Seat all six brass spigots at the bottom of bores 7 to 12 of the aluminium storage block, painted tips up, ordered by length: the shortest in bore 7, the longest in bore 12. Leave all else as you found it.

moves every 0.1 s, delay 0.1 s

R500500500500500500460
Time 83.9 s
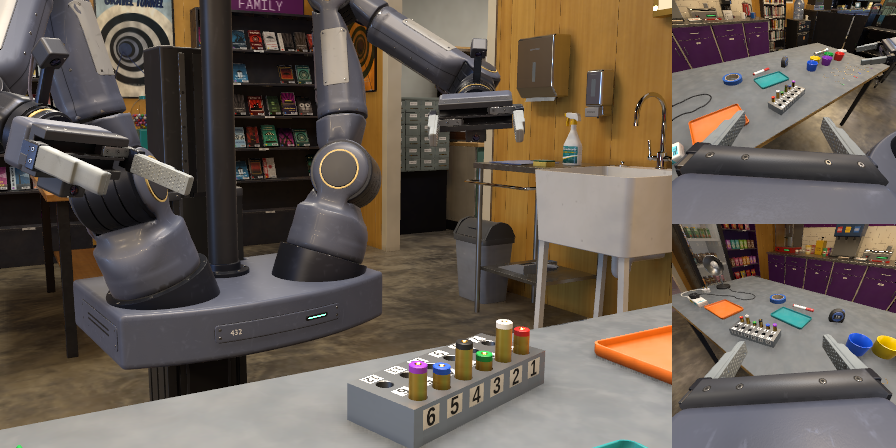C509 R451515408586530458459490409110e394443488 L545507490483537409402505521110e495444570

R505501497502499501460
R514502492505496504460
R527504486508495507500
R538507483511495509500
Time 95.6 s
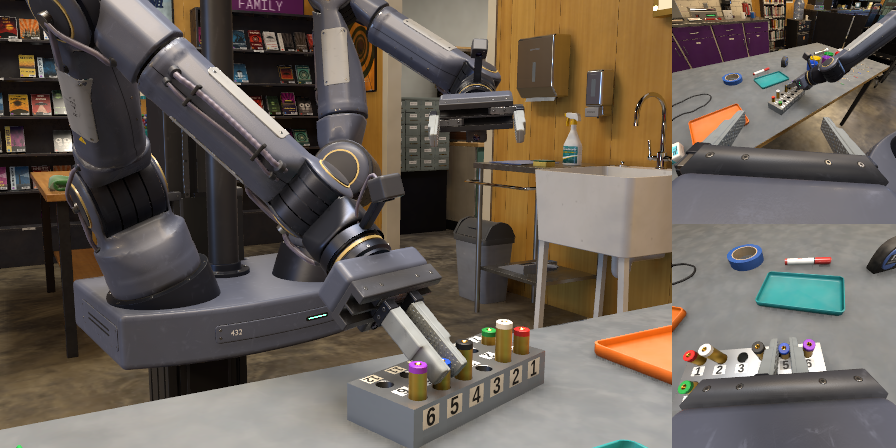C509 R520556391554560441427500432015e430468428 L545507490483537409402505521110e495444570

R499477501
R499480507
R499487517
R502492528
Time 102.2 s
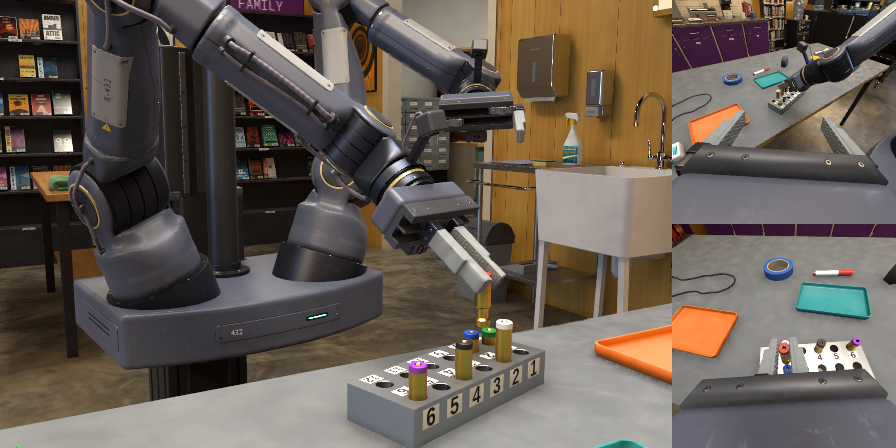C509 R532541412555559441427500432015e439460439 L545507490483537409402505521110e495444570

R481513492
R491515497
R497511500
R499506501
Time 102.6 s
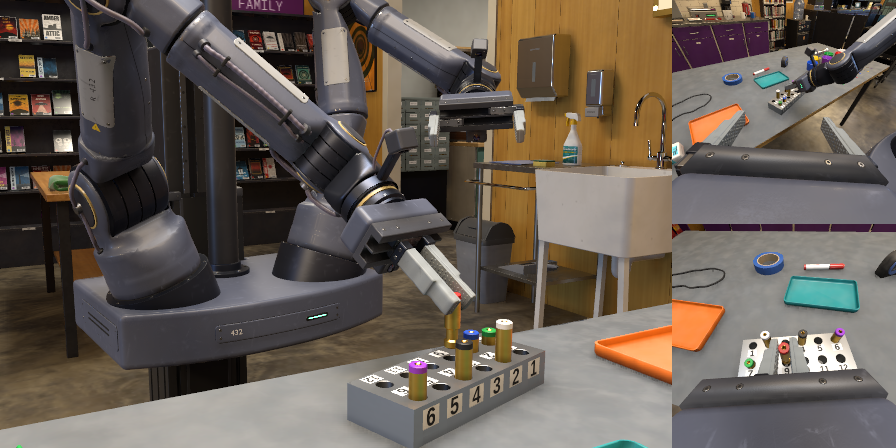C509 R526547410555559441427500432015e434460437 L545507490483537409402505521110e495444570

hold
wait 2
R499501500
R499504500
R499509501
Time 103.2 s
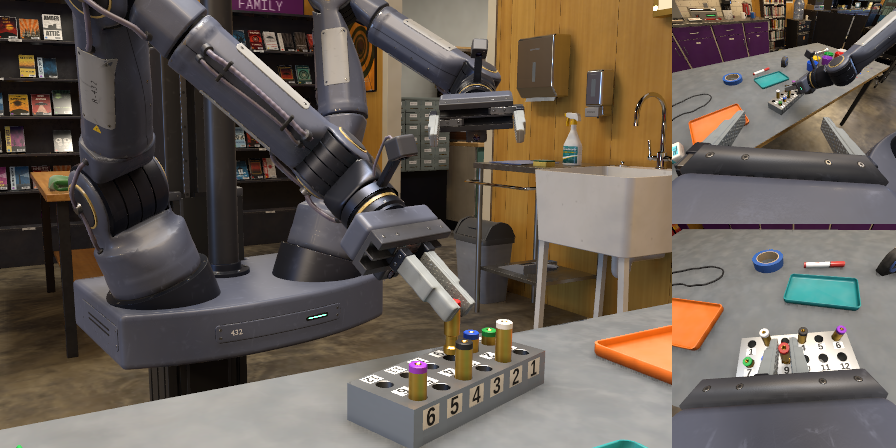C509 R526548410555559441427500432015e435461436 L545507490483537409402505521110e495444570

R499512501
R499514500
R499513501
R499511501
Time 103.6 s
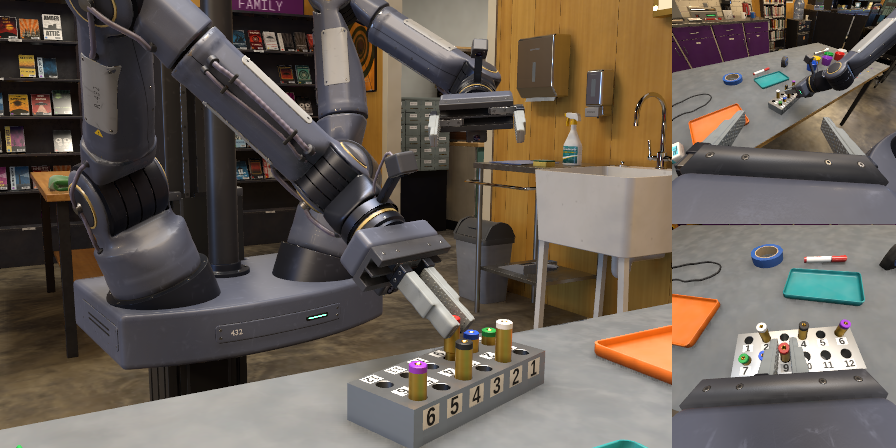C509 R526553410555559441427500432015e438464434 L545507490483537409402505521110e495444570

R499508501
R499504500
hold
hold
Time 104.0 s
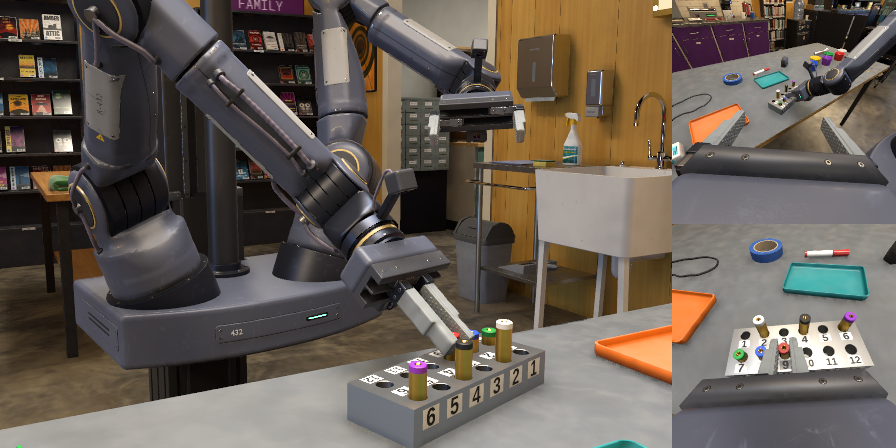C509 R526556410555559441427500432015e439467432 L545507490483537409402505521110e495444570

R499500500500500500510
R499499500500500500507
hold
hold
R499498501
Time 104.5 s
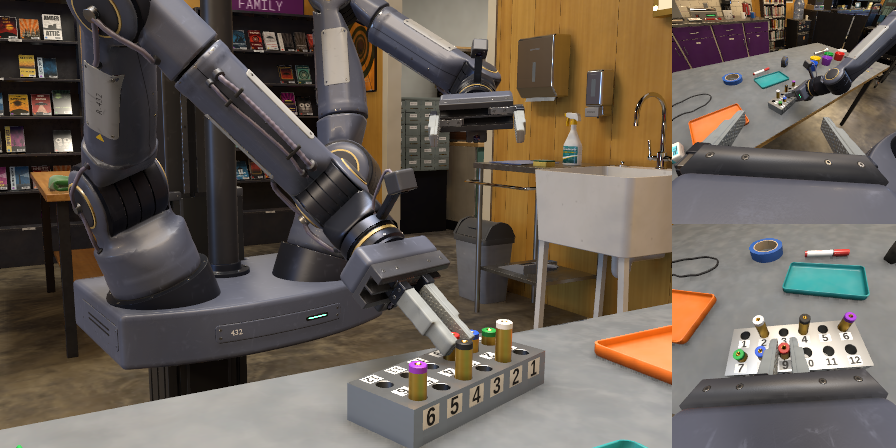C509 R526556410555559441427500432022e439467432 L545507490483537409402505521110e495444570

R500496501
R502492499
R503488496
R502484494
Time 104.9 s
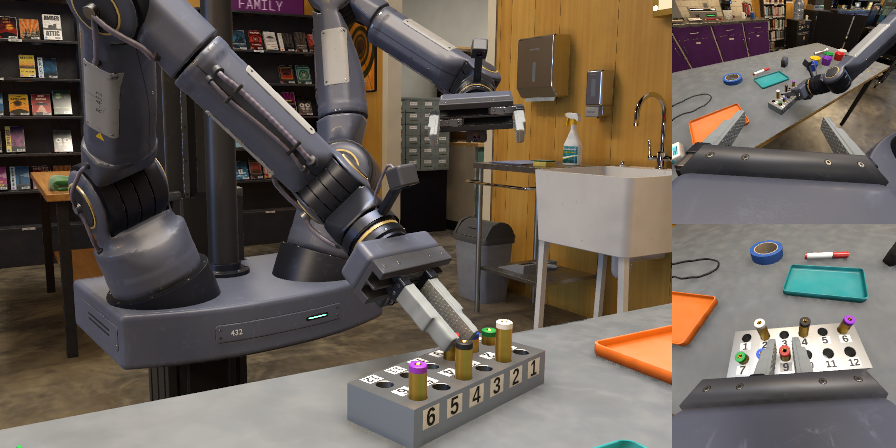C509 R526554409555559441427500432022e439466432 L545507490483537409402505521110e495444570

R498483491
R489485485
R479490478
R472496474
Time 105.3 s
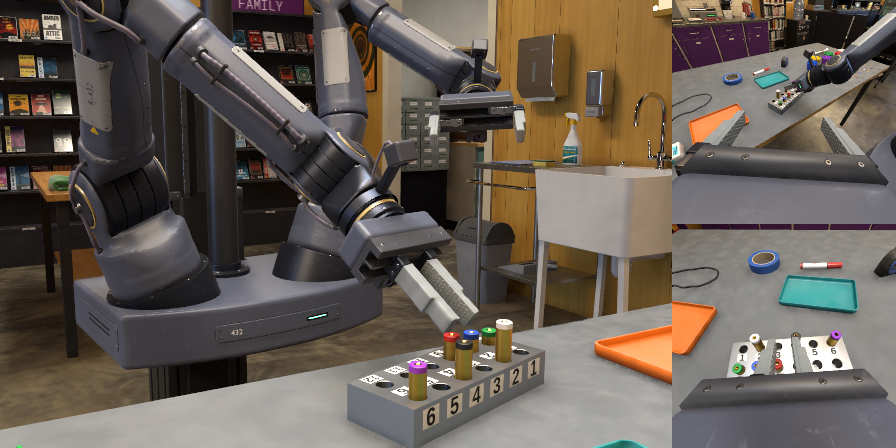C509 R524548404555559441427500432022e434462434 L545507490483537409402505521110e495444570

R471500473
R474504473501500500500
R479507475
R491511480
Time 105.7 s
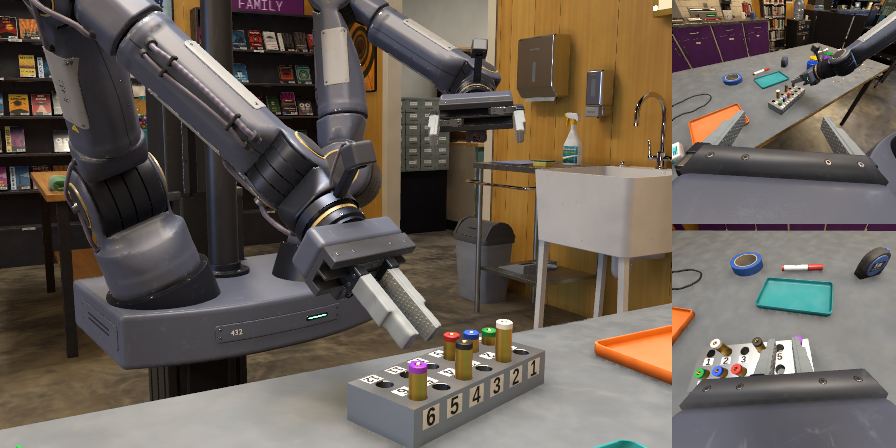C509 R513549392555560441427500432022e424461434 L545507490483537409402505521110e495444570

R502513485
R507512489
R505509493
R502505497
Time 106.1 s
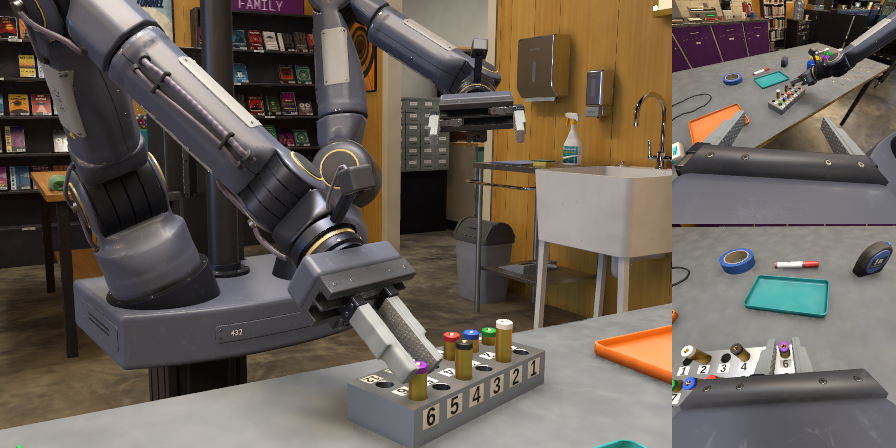C509 R514554386555560442427500432022e424465429 L545507490483537409402505521110e495444570

hold
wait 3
R500499501
R501498501
hold
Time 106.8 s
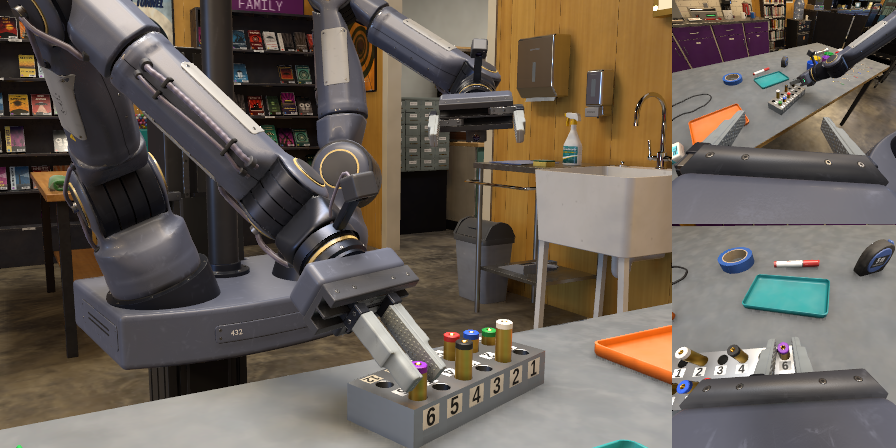C509 R514555386555560441427500432022e425467428 L545507490483537409402505521110e495444571

hold
hold
R499499501500500500478
hold
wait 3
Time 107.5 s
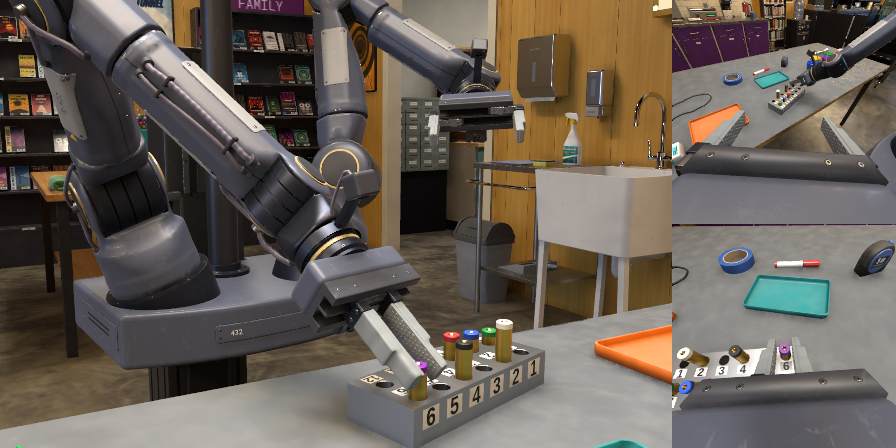C509 R514555386555560441427500432016e425467428 L545507490483537409402505521110e495444570

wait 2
R499496500
R499490500
R500482501
R500478501
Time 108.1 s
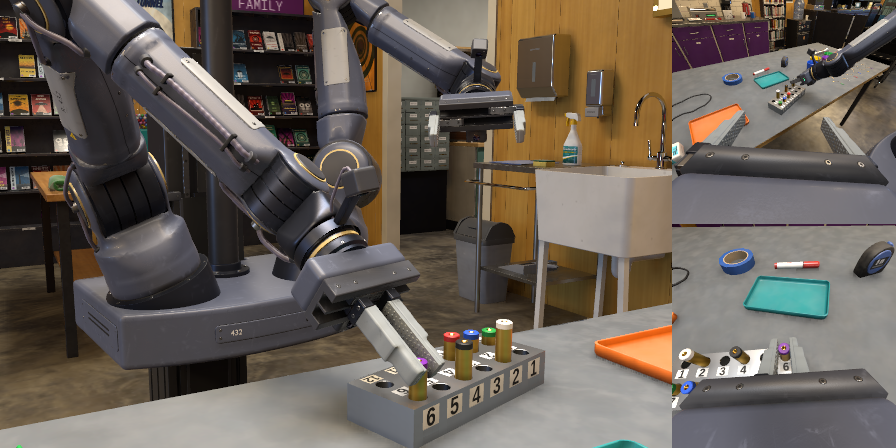C509 R514554386555560442427501432015e425465429 L545507490483537409402505521110e495444570

R500477501
R501480506
R504487517
R507493527
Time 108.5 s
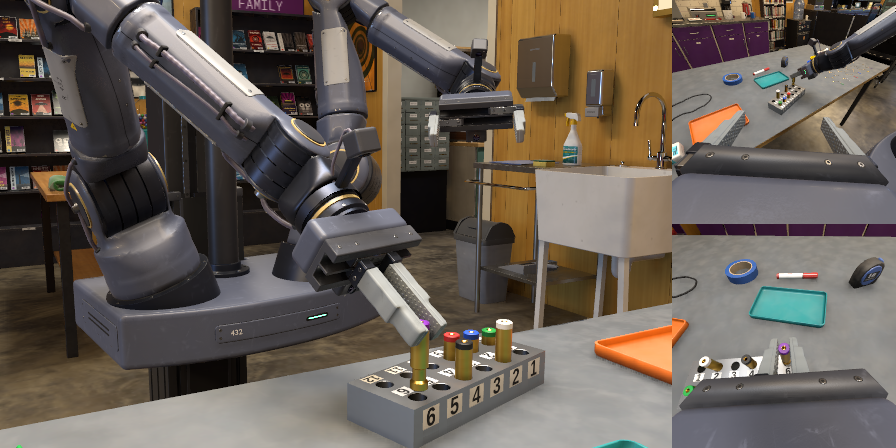C509 R514546386555560441427500432015e424460435 L545507490483537409402505521110e495444571

R509497532
R508500532
R508503530
R506505522
